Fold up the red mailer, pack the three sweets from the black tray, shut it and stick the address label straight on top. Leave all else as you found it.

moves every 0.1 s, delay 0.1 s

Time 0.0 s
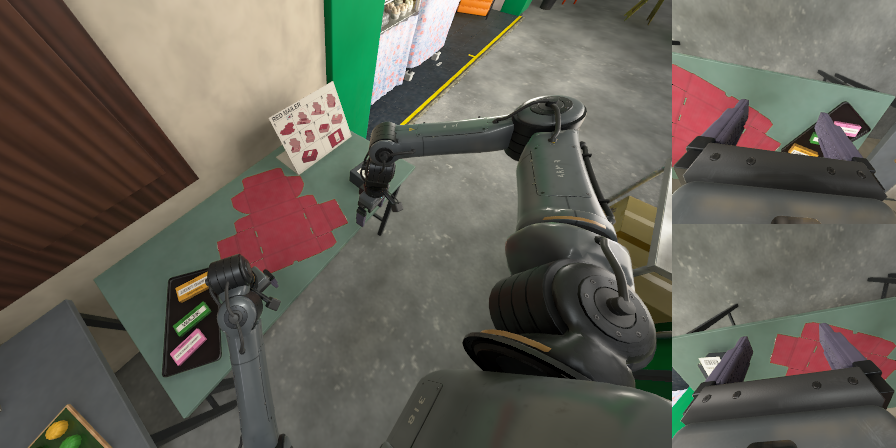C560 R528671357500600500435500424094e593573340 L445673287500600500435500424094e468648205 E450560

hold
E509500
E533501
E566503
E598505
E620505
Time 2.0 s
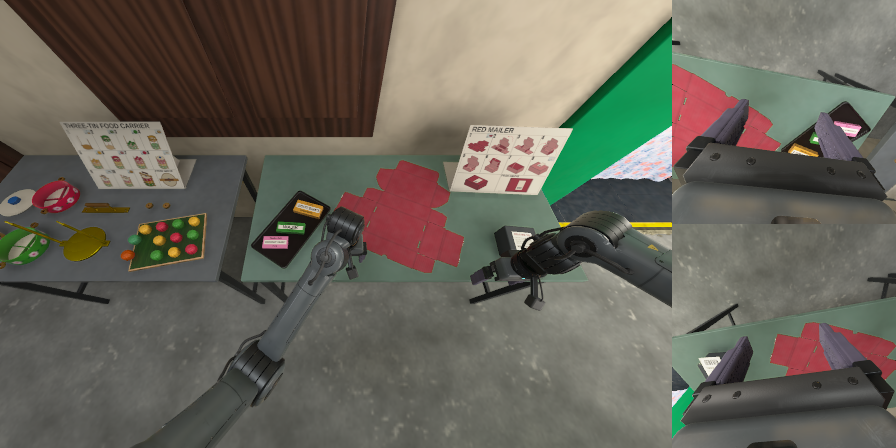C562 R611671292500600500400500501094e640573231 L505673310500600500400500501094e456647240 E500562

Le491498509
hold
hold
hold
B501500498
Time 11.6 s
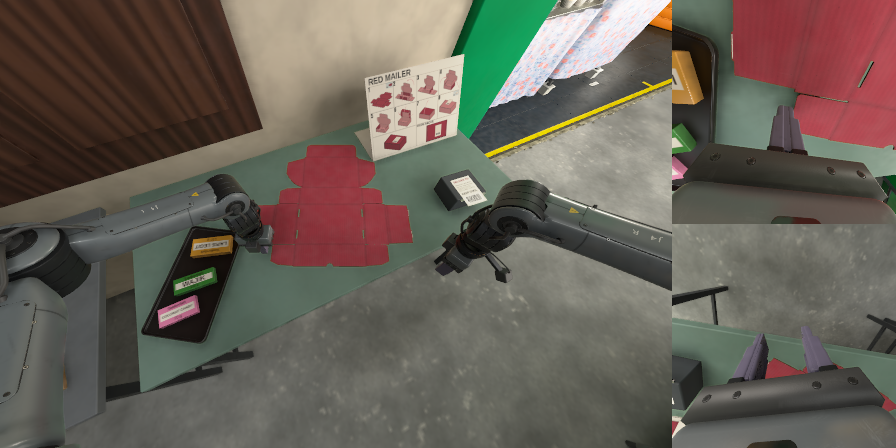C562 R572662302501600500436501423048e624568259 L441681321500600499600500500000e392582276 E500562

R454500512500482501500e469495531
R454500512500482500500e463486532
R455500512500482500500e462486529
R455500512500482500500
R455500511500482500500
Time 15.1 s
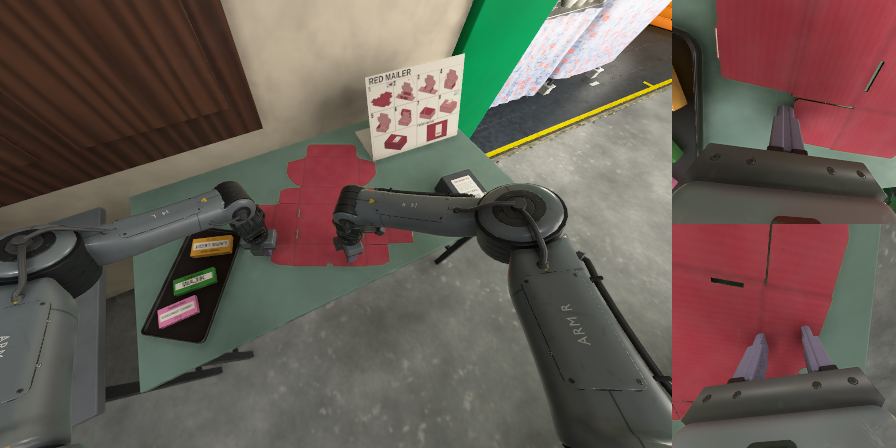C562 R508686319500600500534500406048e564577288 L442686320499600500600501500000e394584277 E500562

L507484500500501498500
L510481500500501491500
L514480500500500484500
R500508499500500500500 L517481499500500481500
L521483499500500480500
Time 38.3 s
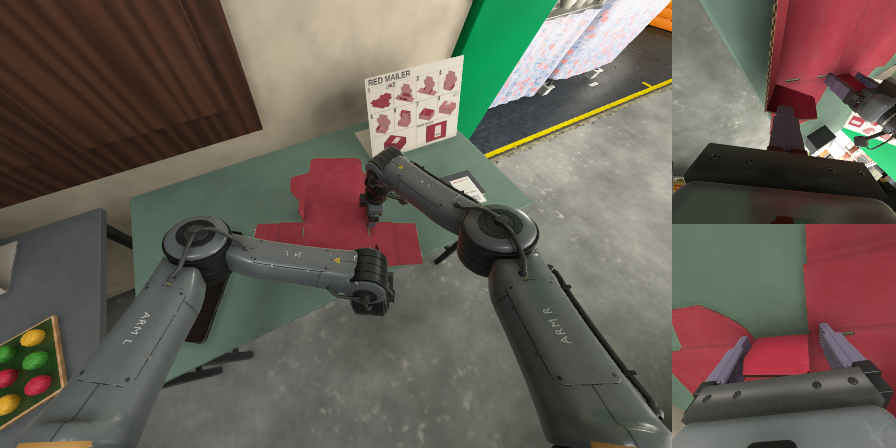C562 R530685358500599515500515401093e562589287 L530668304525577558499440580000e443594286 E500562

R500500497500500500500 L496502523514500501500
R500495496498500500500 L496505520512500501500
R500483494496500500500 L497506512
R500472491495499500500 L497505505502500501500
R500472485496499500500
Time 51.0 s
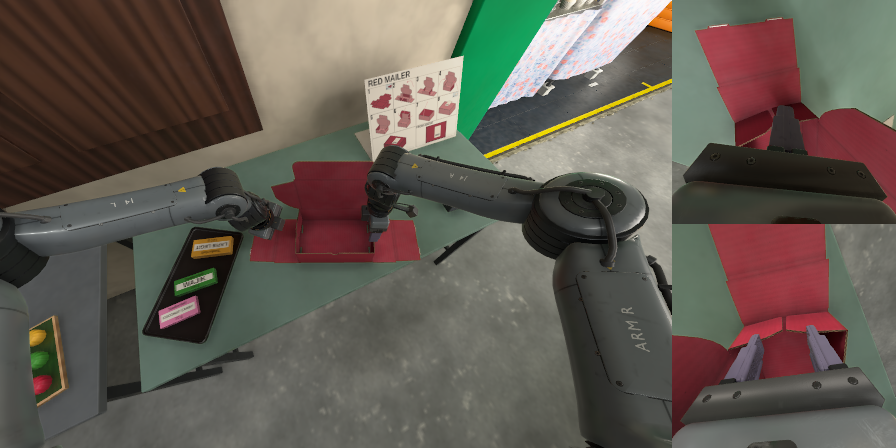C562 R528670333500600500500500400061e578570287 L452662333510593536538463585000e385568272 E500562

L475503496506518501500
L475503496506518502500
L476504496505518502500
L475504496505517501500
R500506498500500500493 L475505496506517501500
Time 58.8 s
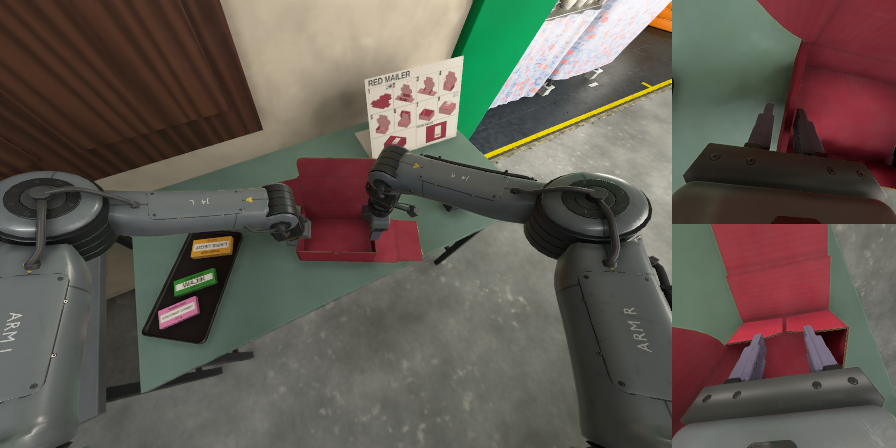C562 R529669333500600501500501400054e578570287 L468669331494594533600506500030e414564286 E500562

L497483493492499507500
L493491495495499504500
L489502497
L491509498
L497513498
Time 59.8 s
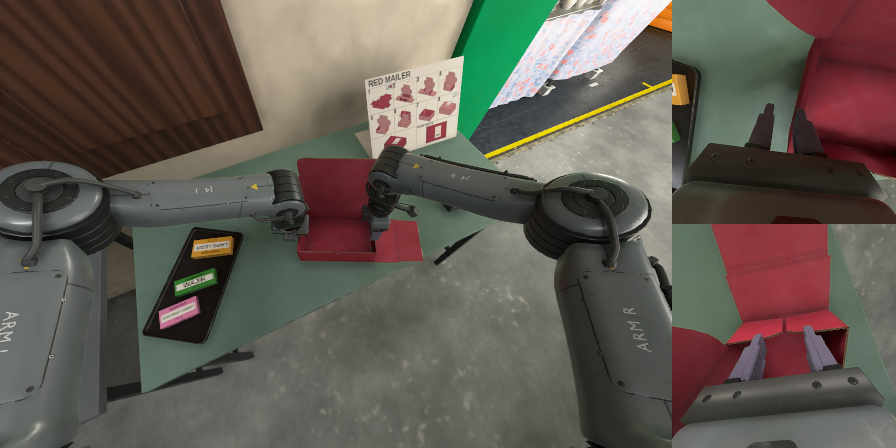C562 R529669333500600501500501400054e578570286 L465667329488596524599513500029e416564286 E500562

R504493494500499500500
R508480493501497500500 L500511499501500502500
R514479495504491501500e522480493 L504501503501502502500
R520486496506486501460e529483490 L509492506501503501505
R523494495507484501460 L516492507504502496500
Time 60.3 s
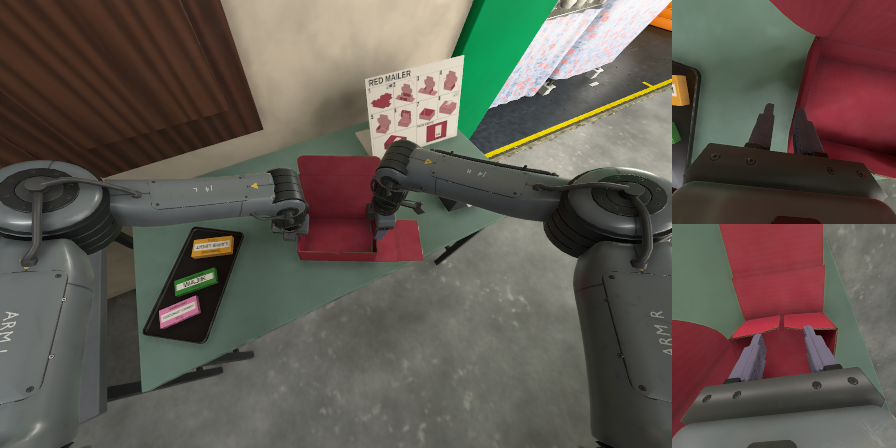C562 R533663331499600505509505401054e587564284 L466666330488596524599513498030e417563287 E500562

R523499495508483501460 L517500504506501491500
R522502494508483501500 L508515501504500491500
R522503494507484501500 L499526500501500493500
R523502496507484501500 L498527500500500496494
R523502496508483501500 L499521500500500498473
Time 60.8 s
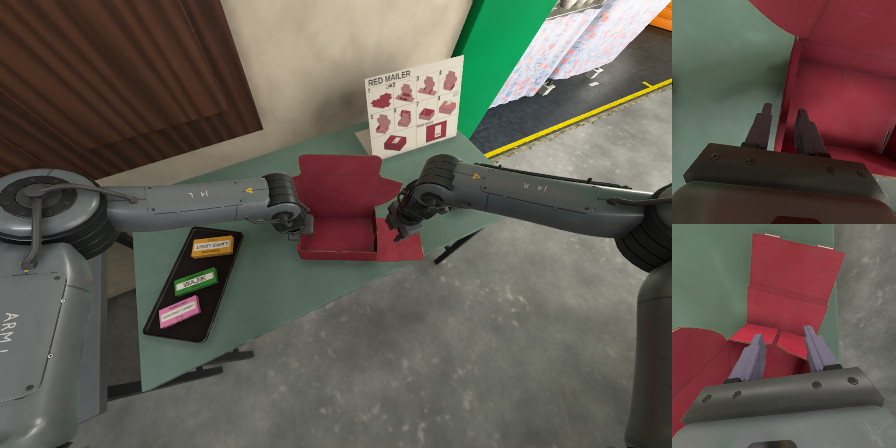C562 R546662328494598518540519410054e605562275 L470672332500596529600501498034e412569286 E500562

R524502495508483501500 L500512500
R523503494508484501460e529498477
R522502495508484501470e529500475
R522502495508483501500e530508472 L500501500
R522503495507483501500e530515470 Le503498501
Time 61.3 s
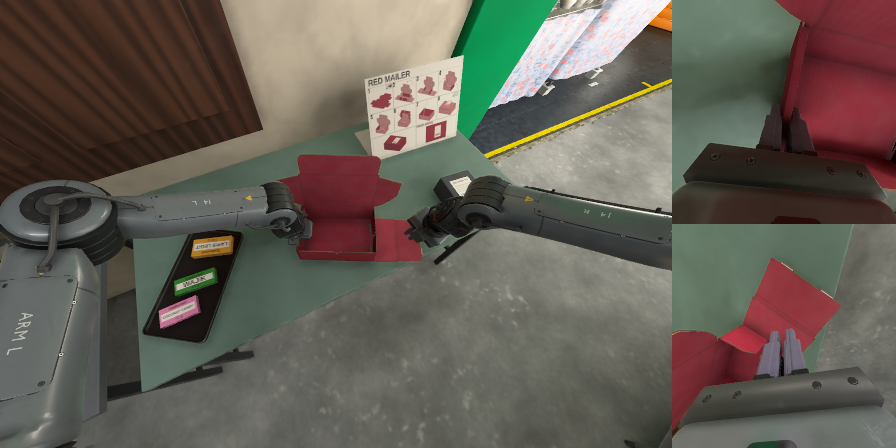C562 R558663325484594529565532431000e622564261 L470676332501596529600500497013e412571286 E500562

R522504495507483501500e526513471 L500501498
R522507497508483501500 L499502486500499500500
R520512499508483501500 L497502475500498499500
R517515500508484501500e515516479 L496502480500499497500
R515517502508484502500 L496502492501500495500
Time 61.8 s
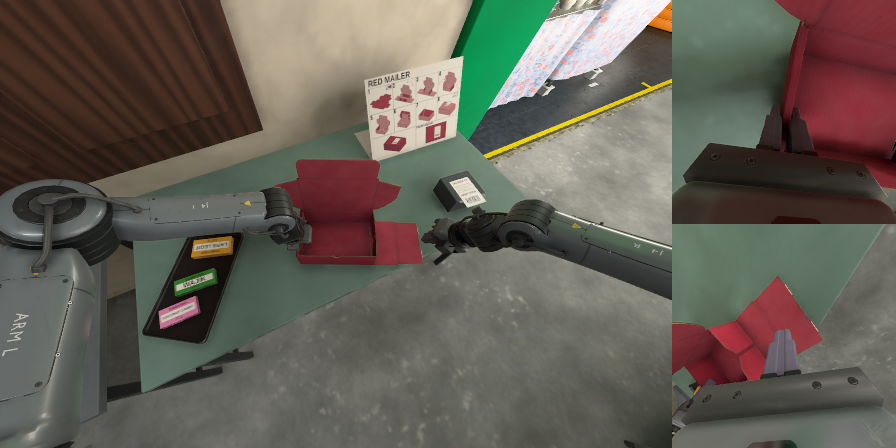C562 R570667324472589536582541461000e632571248 L469676325501596529600499499013e408570285 E500562

R515518504508483502500 L497502498500500494500
R515517504508483501500 L497503499500500494500
R514517502508484501500
R513515502507485501500 L499503499500500498500
R509509501504491500500
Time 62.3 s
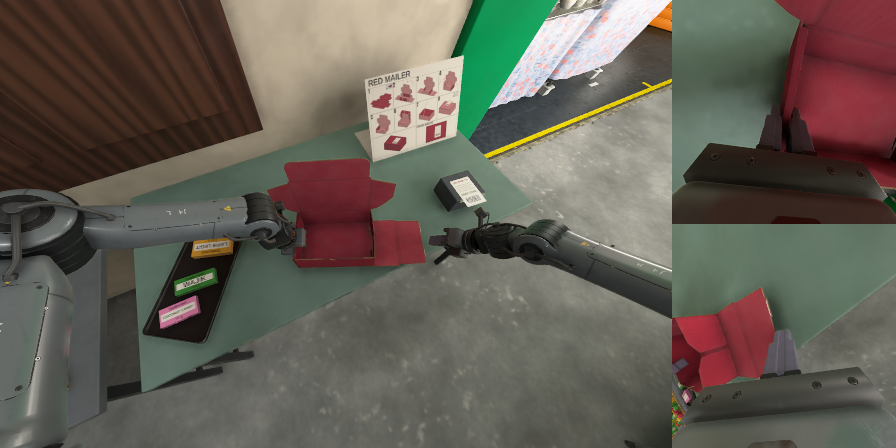C562 R578677326458583538588547494000e635576244 L468676325510595529600490499013e402571282 E500562

hold
R500501499
hold
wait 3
R499501499
hold
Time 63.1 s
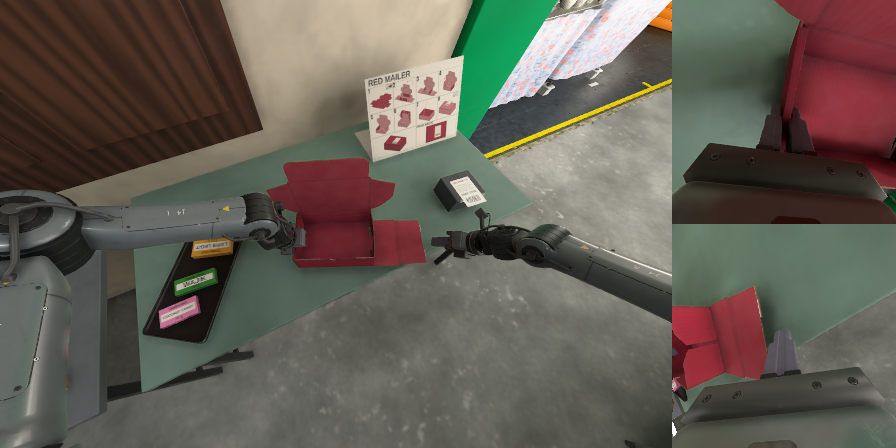C562 R579678326457582538588547500000e635576244 L468676325510595529599490499013e402571282 E500562

hold
hold
R494506500
R487512500
R483509500
R483502499
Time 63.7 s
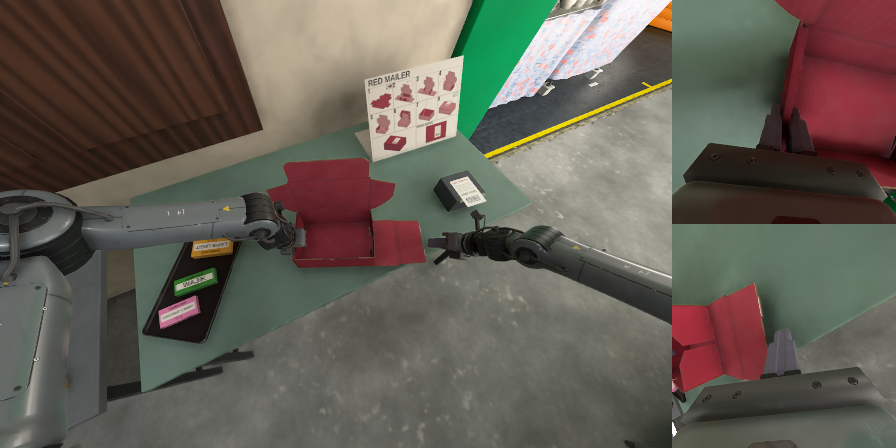C562 R575682326457582537588547500000e633578247 L468676325510595529599490499013e402571282 E500562

R487495499
R491489500500500500540 L500503499500500501500
R486475500500500501540 L503503500500500507500
R479463499500500501540 L506503500500500513500
R476460500500500500540 L506503500500500510500
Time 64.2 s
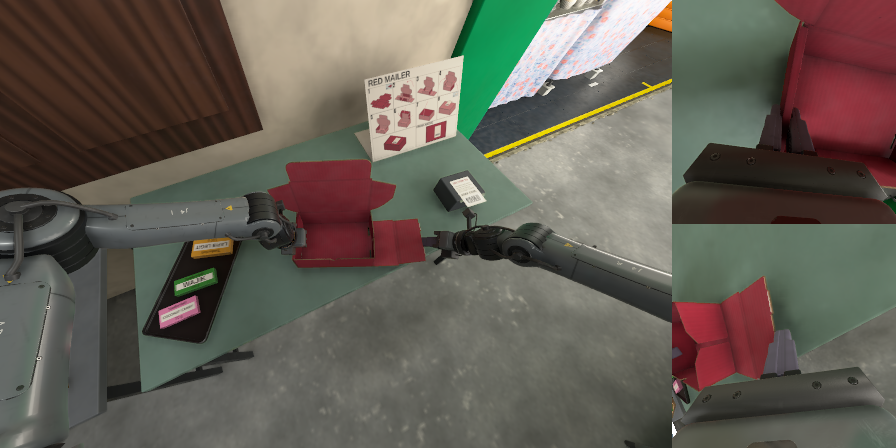C562 R568674326457582538588547499010e633575246 L468676325503596529600497499013e409570285 E500562

R473463500500500500540
R468470499500500500540
R465475499500500500528
R461483499
R458490500e482494525
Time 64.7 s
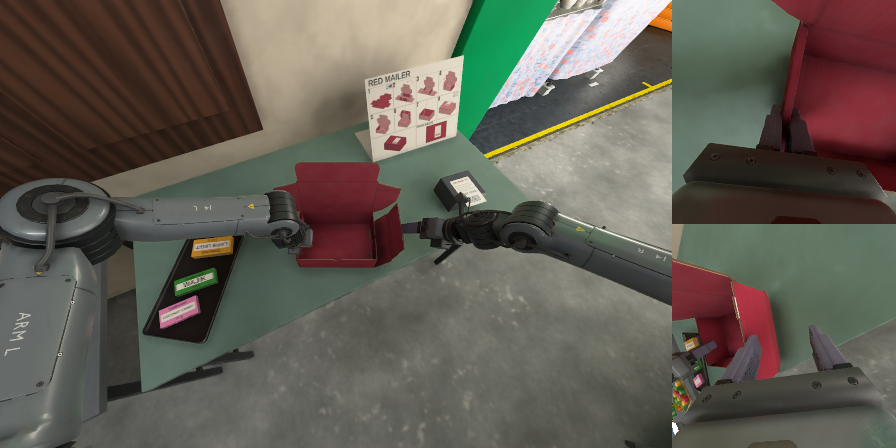C562 R551657326457582538588547499074e630570252 L470676325498596529600503499013e412570286 E500562

R456499500500499498500e476494530
R457507500500499496500
R461515499500500494500
R466520499500500492500
R474525499500500488500
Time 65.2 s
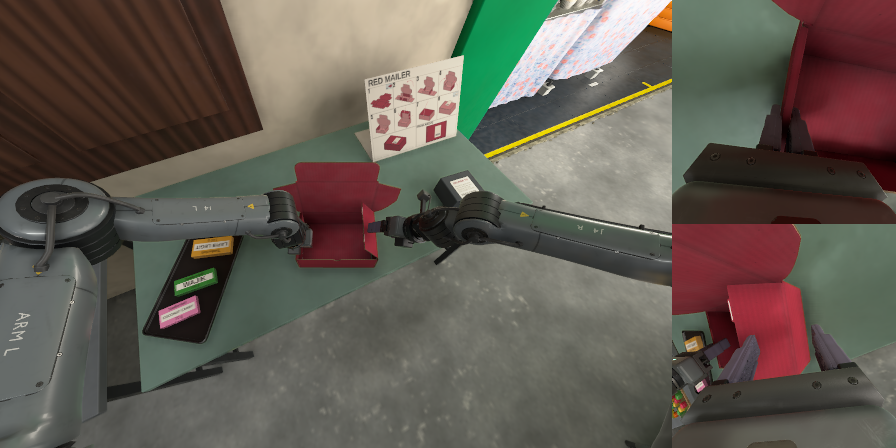C562 R529660326463585538592540499074e613570270 L469676325497596529600503499013e412570286 E500562

R483527500500500485472
R494526500500500483500
R503525501500500482500e459501522
R508526503500500482500e459502519
R509525505500500482500
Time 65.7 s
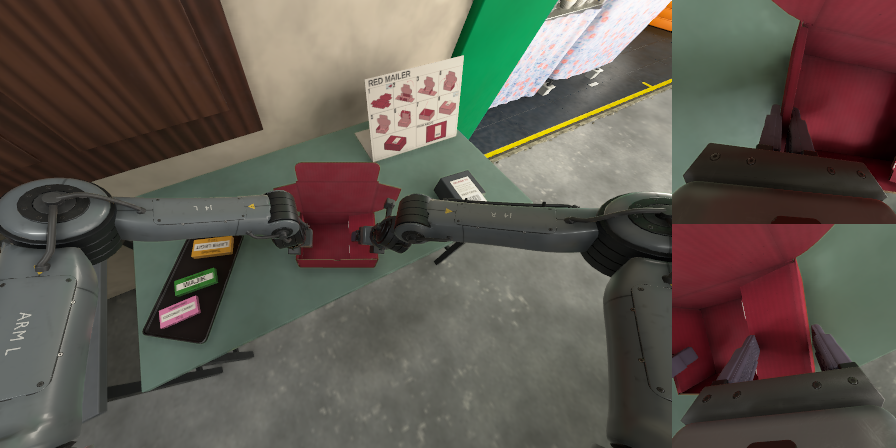C562 R523673327489592538599512500072e590571283 L470676325497596529600503499013e412570286 E500562

R509521505500501482460
R506516504500500484460
R500512502500500490490
R499511499500500495490
R502510498500501495490
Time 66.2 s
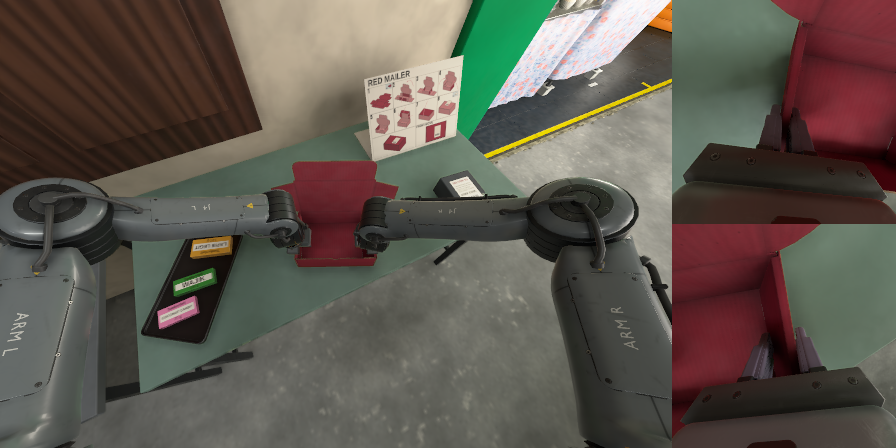C562 R527679329510592538599489500033e579572286 L469676325497596529600503501013e411570285 E500562

R504510497500501495490
R505510498500501495490
R505510498500501496490
R505511498500501498490
R504511498500501501490
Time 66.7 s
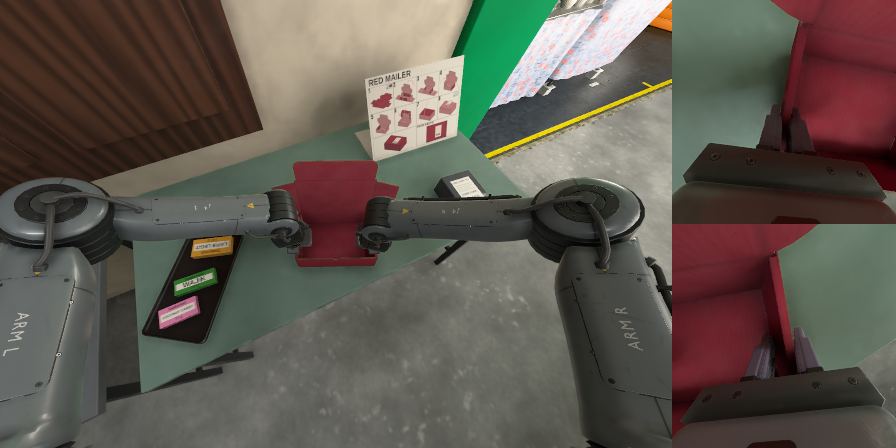C562 R528679329509592538599490500027e581572286 L469676325497596529600503501013e412570286 E500562

R503511497500501503490
R503511497500501504490
R502511497500501504491
R502511497500501504500 L503502498500502500521
R502513497
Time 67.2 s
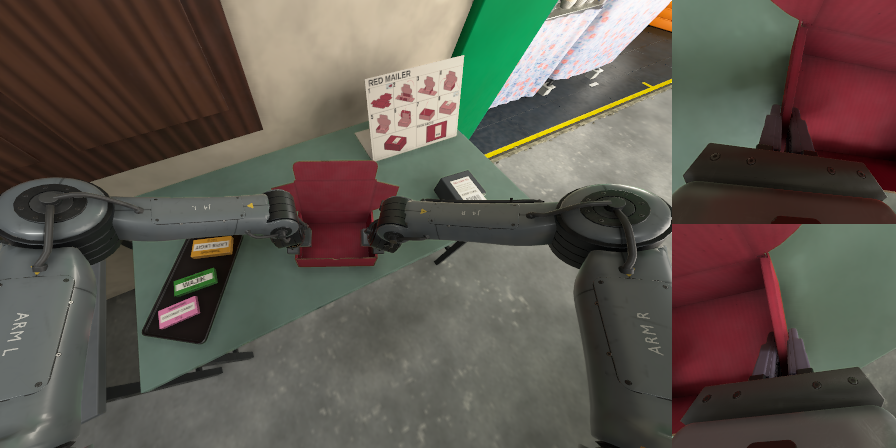C562 R529679329499593538600501500015e589573283 L469676325497596529600503501013e412570286 E500562

R502515498501500498500 L503501498
R502518498502500497500
R502521498503501498506 L501501498
R502523498503501499500
R502523497503501500514 L499497498500500500500
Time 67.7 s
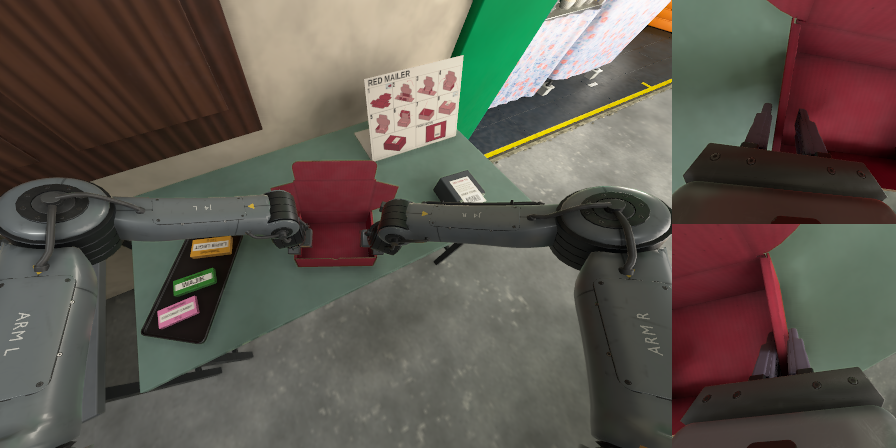C562 R528680329500591541600500500016e588574284 L470676325497596529600503499034e412570286 E500562

R502521497502500500500 L499479498e498484499
L496460498
L489453497
L479460493500501501500
R500507499 L472477490498508501500
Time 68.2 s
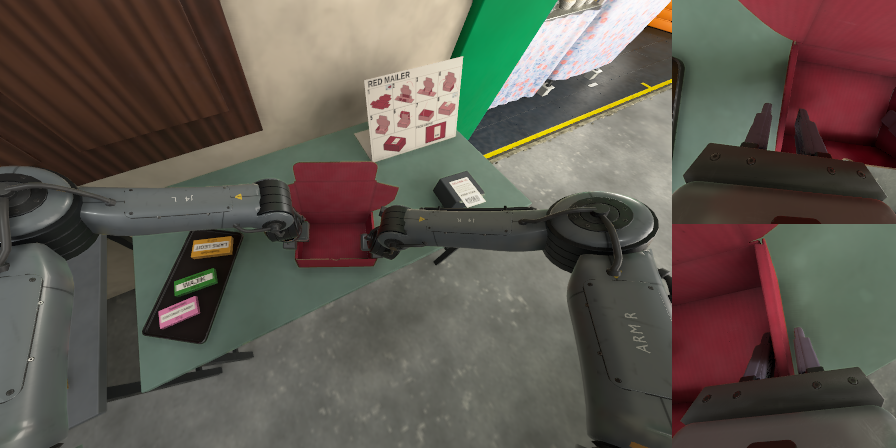C562 R529684329500591541600500500030e587576284 L467660324498596530600503499034e405559282 E500562

R500505500 L466495488496515502500
R500498500 L464503487496518503500
R500488499501500499500 L464504488497519503500e468495479
R500474495497500498500 L464504492497519502500
R500464492494501496500 L463504497496518502500
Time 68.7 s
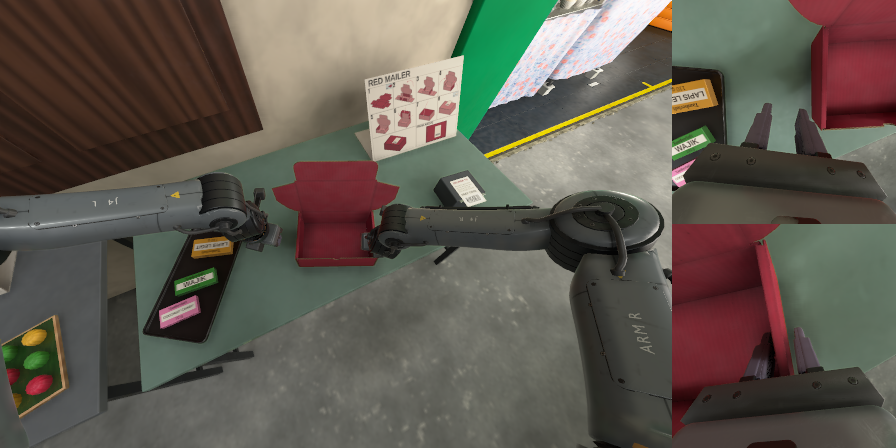C562 R529680328501592540600499500030e588572284 L448657318501597524595507469034e386556271 E500562

R501469491493501495500 L463505501496518502500
R501477493492501494500e486481503 L463506504496519503536e478510483
R501480494492501493500 L463506505497519503500
R502482496493501493500 L463505505497519503500
R507491497495500496500 L463505505496519503500e487508488
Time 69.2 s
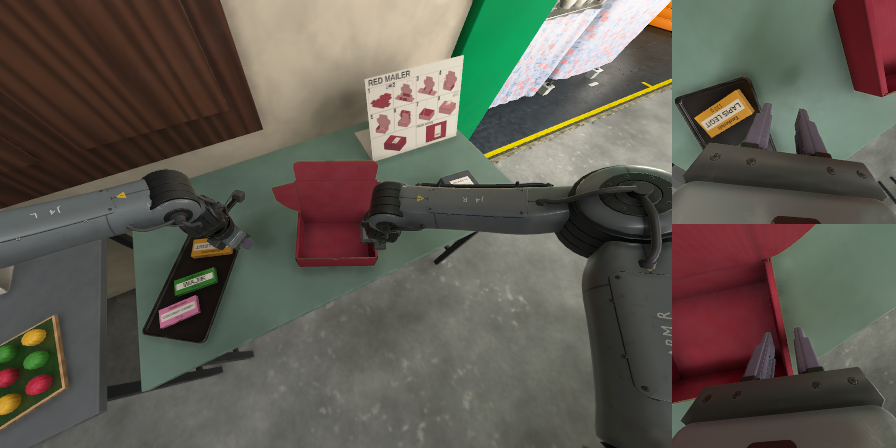C562 R530665324511596527599489499030e582563285 L427660319504599517578507438040e375559262 E500562

R511500499 L464505505496519502500e489510490
R510508499 L464506504496519502500e492505492
R503513500 L463505505497519503500e497499496
R499513500 L462505506497518503500e498499497
R499515500 L462505505497518503500e498505498
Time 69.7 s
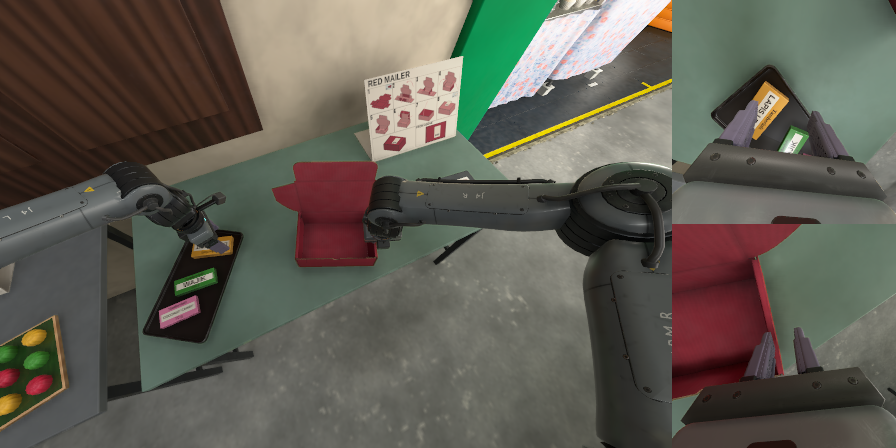C562 R533666324513596524599486500029e583564285 L407663322504600508551505414070e372562258 E500562

R499516500 L462505504497519503500e499508500
L463507504496519503500e502503503
L471514503497517503500
L481519501497515502500
L490513499498509501500
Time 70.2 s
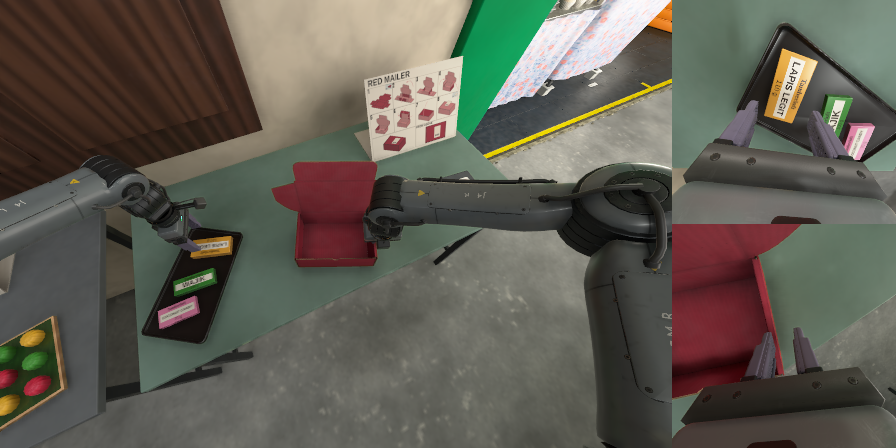C562 R533666323512596523599487500028e584563285 L389668325501600501519501402070e373565261 E500562

L496504499500503501500
hold
hold
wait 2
L497499499
hold
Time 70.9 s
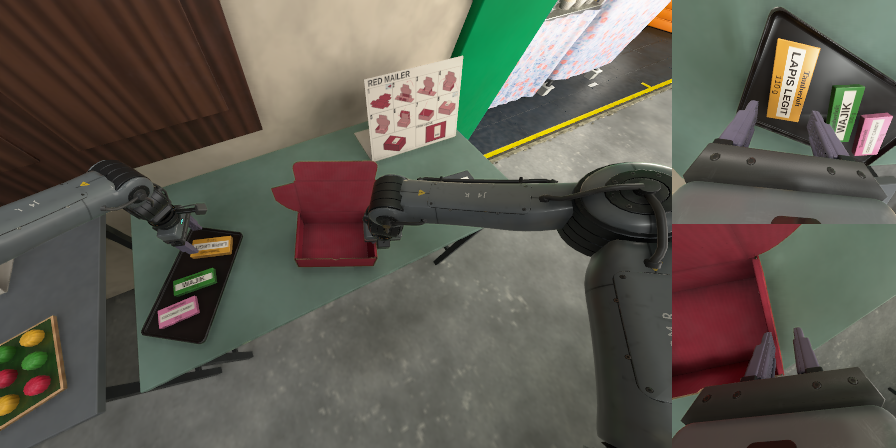C562 R533666323512597523599487500028e584563285 L388670325500600500513500401070e373565261 E500562

L497499498
hold
hold
hold
R498504505501500499500
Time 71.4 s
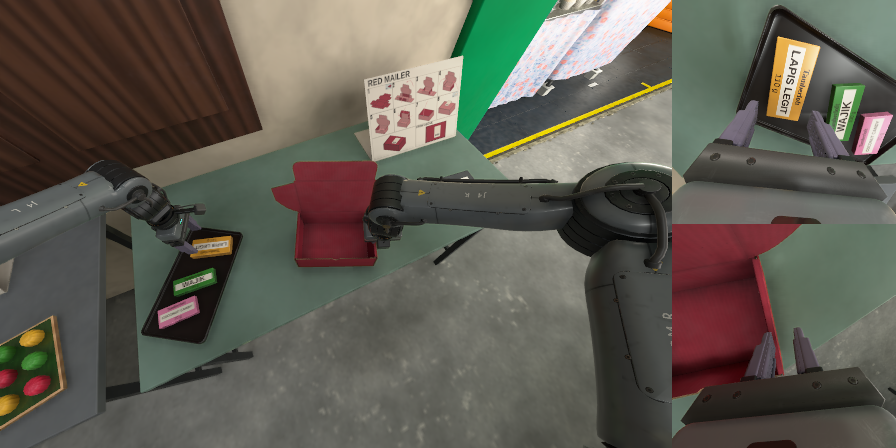C562 R533666323512597523599487500028e584563285 L388670325500600500514500401070e373565261 E500562

R496494510502499499512
R493493513506499503500
R492495512509499507500
R493499510509500508500
R492503509508500508500
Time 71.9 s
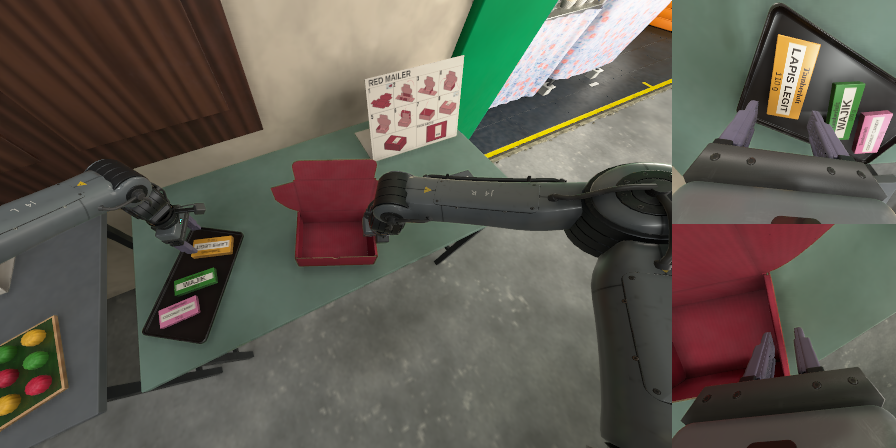C562 R530663329505594533600495501040e587563284 L388670325500600500514500401070e373565261 E500562

R493519506505499501500
R496535503502499493460
R496541500501500491500e467521510
R497537499501500493500
R499522500501500495500
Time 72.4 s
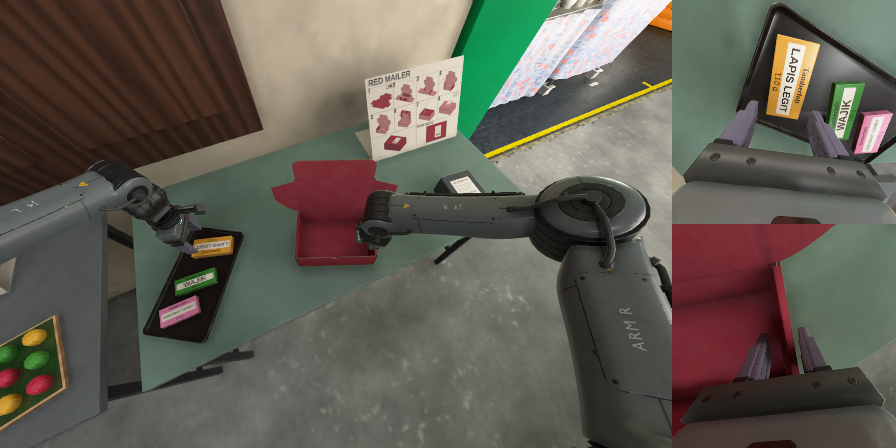C562 R527680331511592538599487501040e577574287 L387670325500600500514500401070e374565261 E500562

R501507500500500497500
R503501500
R505502499 L499500500
R507502499
R508502499500501496500
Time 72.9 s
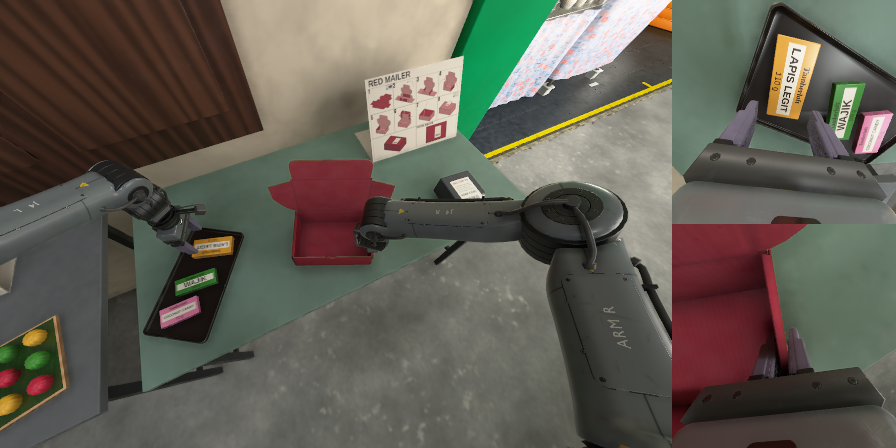C562 R527682331509592538599490501016e579574287 L387671325500600500514500401070e374565261 E500562

R507502499500500498500
R506502500500500500500
R505502500499500502500
R503502500499500504500
R503501499500500504500
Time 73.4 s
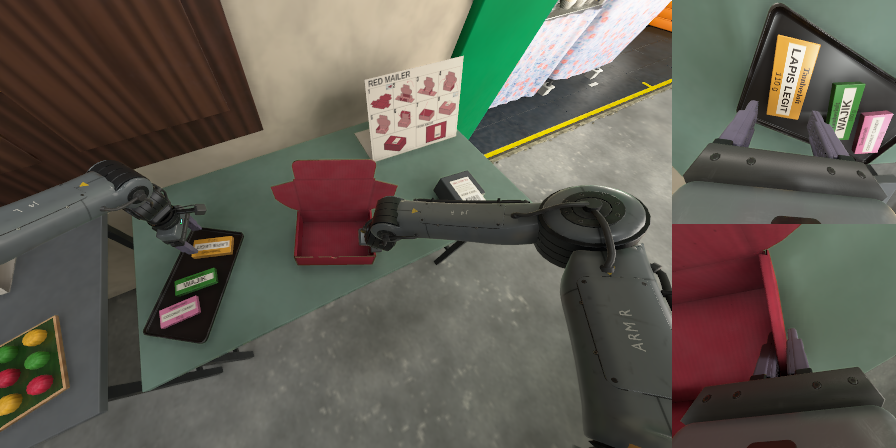C562 R528682331501593538600498501013e586575285 L388670325500600500514500401070e374565261 E500562

R502502499500500504508
R500504499
R500506499501500500500
R500509500502500499500
R500513500504500500500
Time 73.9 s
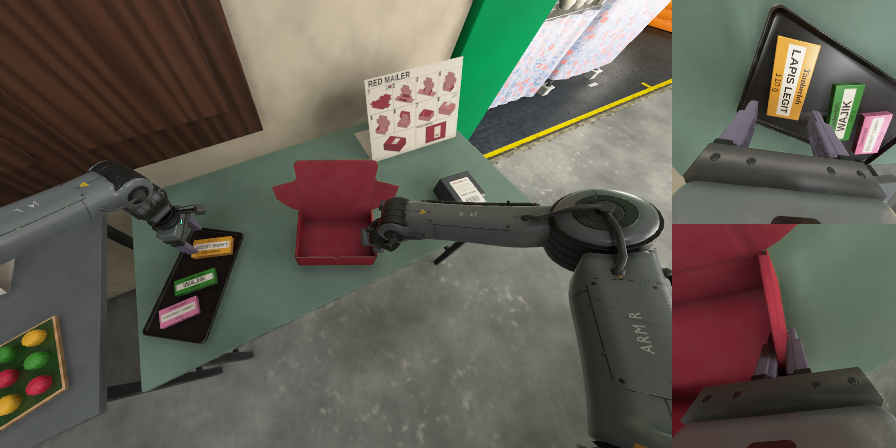C562 R529682331500592538600500501014e587575284 L388671325500600500514500401070e373565261 E500562

R500513500505500500500
R501512499504500500500
R501511498
hold
hold
R501512497
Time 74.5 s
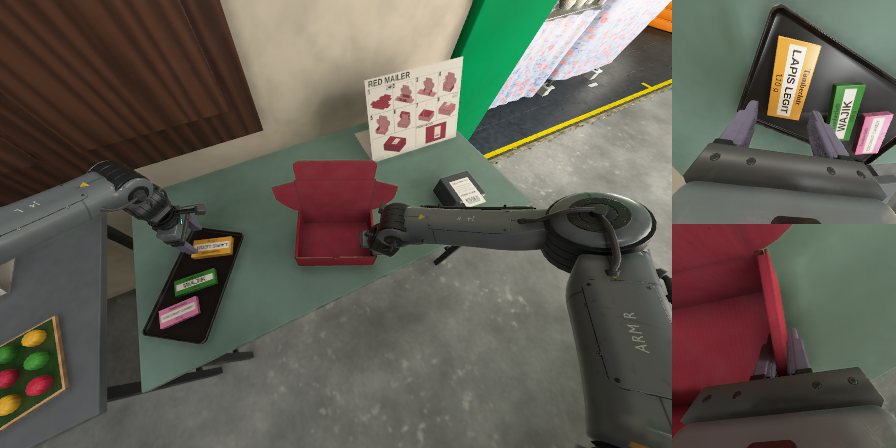C562 R529684332500590543600500501014e587577284 L388671325500600500514500401070e373565261 E500562

R501513497501500500516
hold
hold
hold
hold
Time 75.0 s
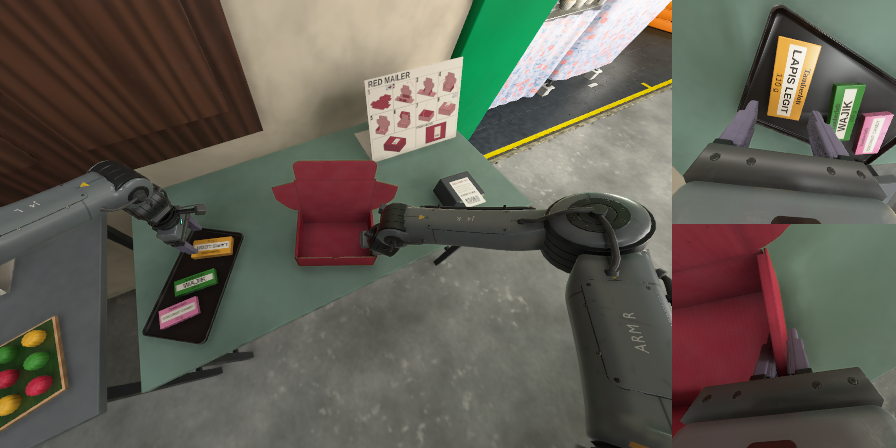C562 R529684332499591542600500501023e587577284 L388671325500600500514500401070e373565261 E500562

hold
hold
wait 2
R501508499
R501505499
R501497499
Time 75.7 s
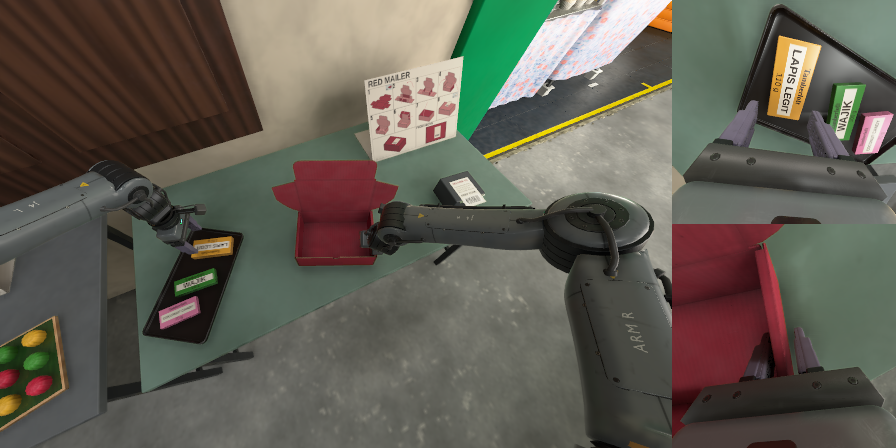C562 R529684331499592540600500501030e587577284 L388671325500600500514500401070e373565261 E500562

R500487499
R499473497499500498500e499481502
R499464496493500496500e491473504
R499467496492500494500
R501476495492501493500
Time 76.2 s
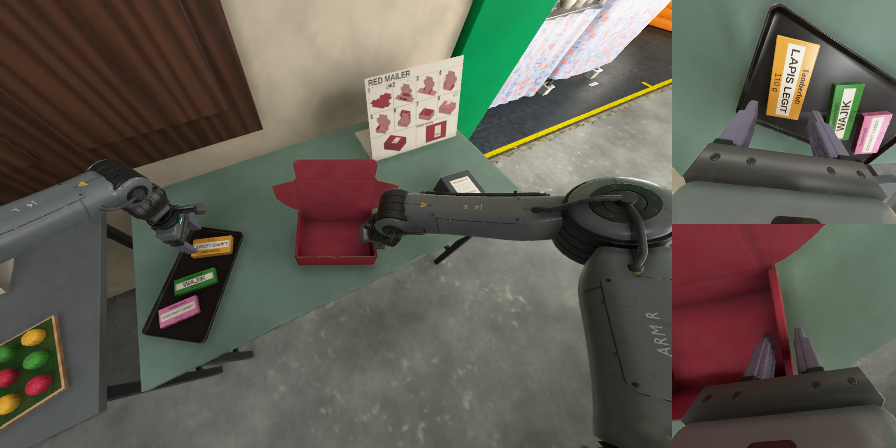C562 R529671330505594534600495501030e585567285 L388670325500600500514500401070e373565261 E500562

R502481494492501493500
R503482495492501494500
R507490497495501496500
R510500499
R508509499
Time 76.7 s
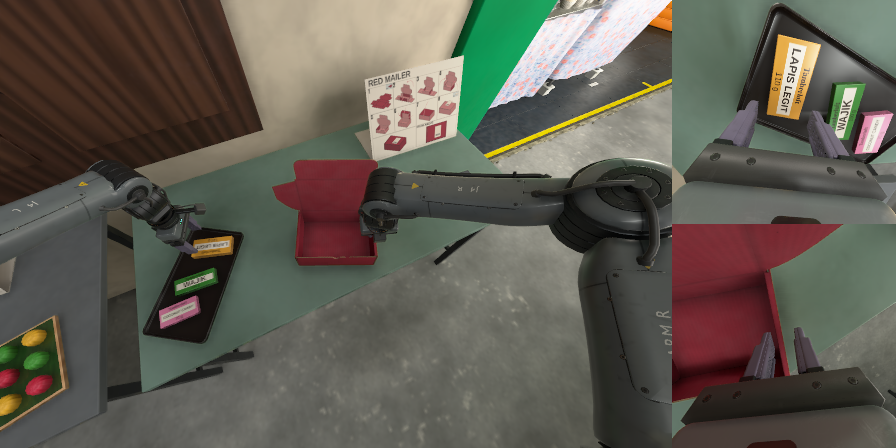C562 R532664327513596524599486500030e582563285 L388670325500600500514500401070e373565261 E500562

R503512500
R500512500
R500513501
R501513500
R501513500
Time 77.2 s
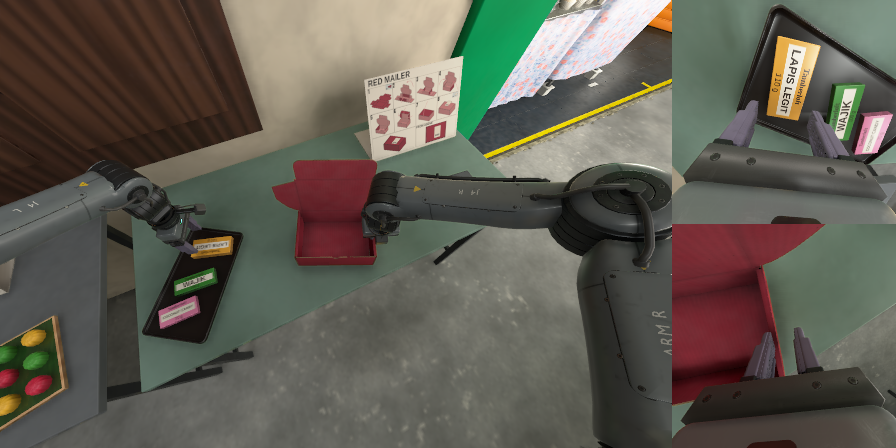C562 R532667327512596524599487501029e582564285 L388670325500600500514500401070e373565261 E500562

hold
hold
R500514500
R500515500
R500516500
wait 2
R500505501501497499500 L499517497500500500504
R501494501502493500500 L500533495500501500500
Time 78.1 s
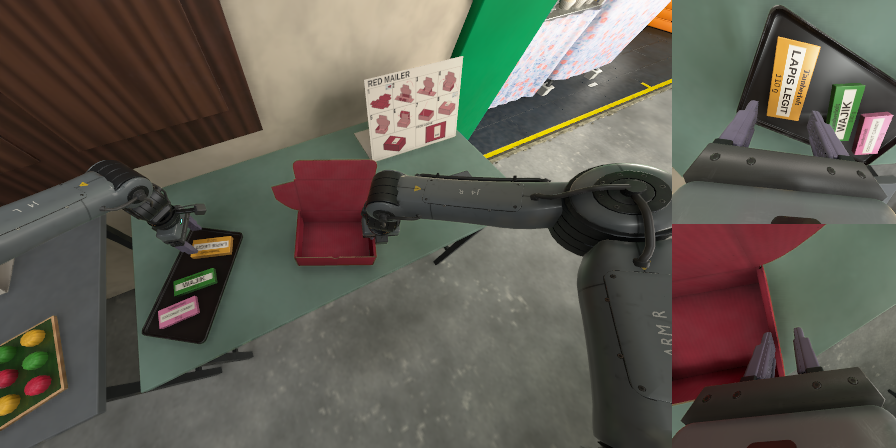C562 R532667327512597523599487502029e582564285 L388671325500600500514500401070e374567261 E500562

R504484502502489502500 L501536496
R508477503502485503500 L502529500500500500497
R512479504502483503500 L501516501500500500497
R515484504502483503500 L500505500
R517488504501483504500e532491483
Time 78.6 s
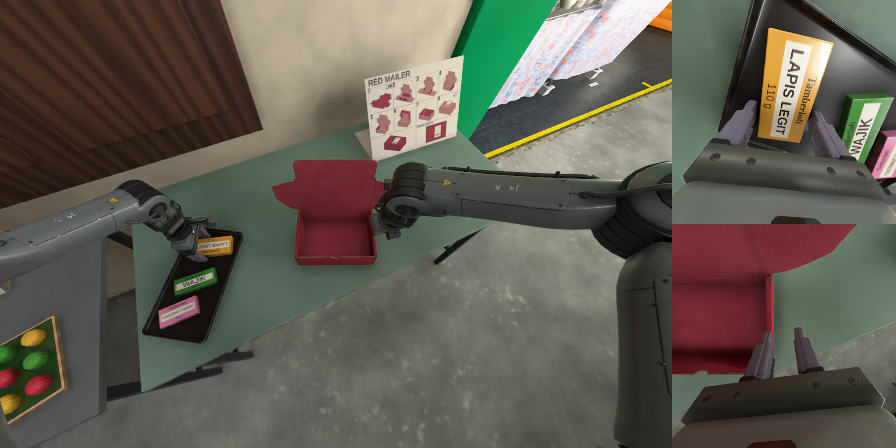C562 R536658329501596528596491527030e596558279 L388685324500600500513500401074e376573264 E500562

R519490504501483504500e530491482 L500501499500500500497
R521490505501483504500e530495481 L501501500500500500497
R521491505501483503500 L500500500500500500497
R520491504501483503500
R520491504501483504500 L500498500500500500497
